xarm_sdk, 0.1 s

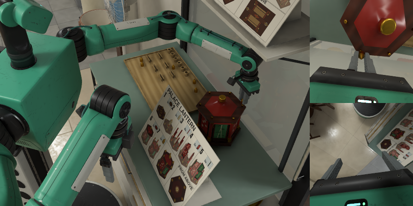R 455 -208 1308, 0 0 -100, 0 100 0, 110. L 740 410 1041, 0 0 -100, -64 76 0, 17. Base. Camera 733 -708 2064, -23 68 -70, 95 31 -2
right.set_servo_cartesian([455.4, -208.2, 1307.9, -180.0, -0.1, -180.0])
right.set_gripper_position(850)
left.set_servo_cartesian([739.8, 410.1, 1040.8, -179.9, 0.3, -139.9])
left.set_gripper_position(129)
base.move(0.0, 0.0, 0.0)

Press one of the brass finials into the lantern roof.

right.set_servo_cartesian([455.1, -208.0, 1308.0, -180.0, 0.0, -180.0])
left.set_servo_cartesian([740.3, 408.7, 1037.3, -179.9, 0.3, -139.9])
left.set_gripper_position(0)
base.move(0.1, -0.1, 0.0)
